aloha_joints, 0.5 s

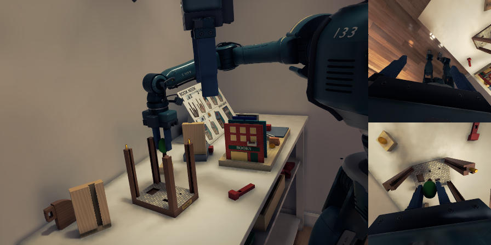R joints 86 48 -94 85 -93 82 164, 521 -287 191, 0 -1 -100, -79 61 0, 32. L joints 138 44 -111 102 -55 97 -127, 403 205 470, 0 0 -100, 0 -100 0, 110. Torso joints 445. Base. Camera 437 653 540, 1 -96 -28, -99 2 -11
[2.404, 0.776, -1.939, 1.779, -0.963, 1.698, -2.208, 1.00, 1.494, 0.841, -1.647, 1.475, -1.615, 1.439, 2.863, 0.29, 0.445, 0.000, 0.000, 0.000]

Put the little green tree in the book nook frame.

[2.404, 0.776, -1.939, 1.780, -0.963, 1.698, -2.207, 1.00, 1.324, 0.783, -1.685, 1.368, -1.697, 1.259, 2.840, 0.00, 0.445, 0.000, 0.000, 0.000]
